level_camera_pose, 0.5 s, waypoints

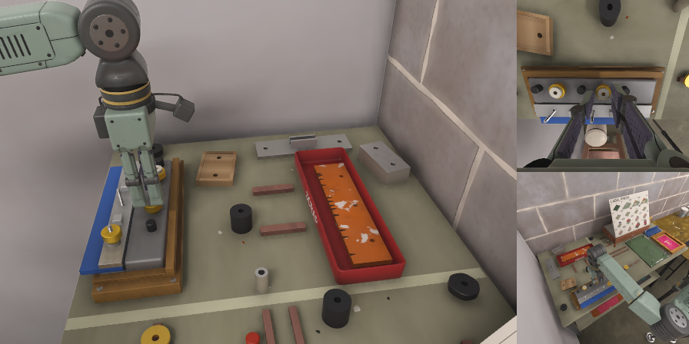R -180 391 506, 0 100 0, 13 0 -99, 29. Base. Camera 484, -2 59 81, 100 3 0
R455598376500600500513500401029 B500500500

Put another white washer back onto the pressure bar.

R455600376
